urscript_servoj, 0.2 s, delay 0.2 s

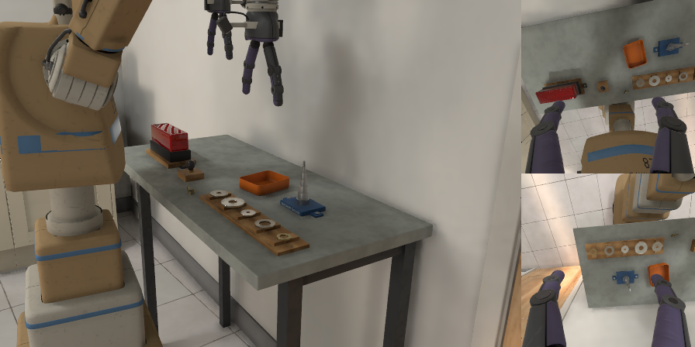R joints 161 28 -136 102 -77 54 56, 347 -304 297, 0 0 -100, 0 100 0, 126, tips 0 -74 146, 0 74 147. L joints 156 -14 -143 65 -50 83 -101, 400 81 346, 0 0 -100, 0 -100 0, 126, tips 0 75 146, 0 -74 147. Torso joints 444. Base. Camera -39 -1162 437, 39 87 -31, 91 -41 1
servoj([2.8053, 0.4905, -2.3665, 1.7827, -1.3483, 0.9474, 0.9694]) # right
rq_move(0) # right
set_thumb([0.000, -0.074, 0.146]) # right
set_index([0.000, 0.074, 0.147]) # right
servoj([2.7235, -0.2480, -2.5031, 1.1370, -0.8693, 1.4572, -1.7632]) # left
rq_move(0) # left
set_thumb([0.000, 0.075, 0.146]) # left
set_index([0.000, -0.074, 0.147]) # left
set_torso([0.444])
set_base([0.000, 0.000, 0.0000])

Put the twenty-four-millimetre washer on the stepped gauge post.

servoj([2.7629, 0.5284, -2.3405, 1.8368, -1.3145, 0.8881, 1.0256]) # right
rq_move(31) # right
set_thumb([0.000, -0.062, 0.146]) # right
set_index([0.000, 0.062, 0.147]) # right
servoj([2.7205, -0.2500, -2.5065, 1.1329, -0.8672, 1.4590, -1.7634]) # left
